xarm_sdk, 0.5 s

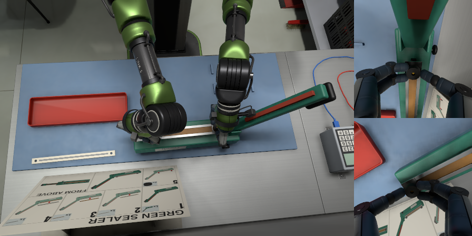R 661 -144 952, 0 0 -100, 38 93 0, 20, tips 0 -22 129, 12 15 131, -12 14 131. L 654 90 952, 0 -1 -100, 100 -4 0, 20, tips 0 21 130, 12 -16 131, -12 -15 131. Base. Camera 876 -108 1756, -31 9 -95, 9 99 6
right.set_servo_cartesian([661.0, -143.9, 952.0, 179.8, -0.1, 157.9])
right.set_gripper_position(132)
right.move_thumb(0.0, -22.3, 129.4)
right.move_index(11.5, 14.9, 130.7)
right.move_middle(-11.5, 13.8, 131.1)
left.set_servo_cartesian([654.5, 90.1, 951.7, -179.9, 0.3, 87.9])
left.set_gripper_position(133)
left.move_thumb(0.0, 21.2, 130.0)
left.move_index(11.5, -16.3, 130.7)
left.move_middle(-11.5, -15.0, 131.1)
base.move(0.0, 0.0, 0.0)

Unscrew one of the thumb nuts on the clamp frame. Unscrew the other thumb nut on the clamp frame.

right.set_servo_cartesian([660.6, -143.9, 950.8, 179.6, -0.1, 209.0])
right.set_gripper_position(20)
right.move_thumb(0.0, -12.8, 125.5)
right.move_index(11.5, 8.9, 127.7)
right.move_middle(-11.5, 8.8, 128.0)
left.set_servo_cartesian([654.9, 89.6, 950.6, -179.4, 0.0, 139.2])
left.set_gripper_position(19)
left.move_thumb(0.0, 11.6, 124.9)
left.move_index(11.5, -9.3, 127.8)
left.move_middle(-11.5, -9.2, 127.0)
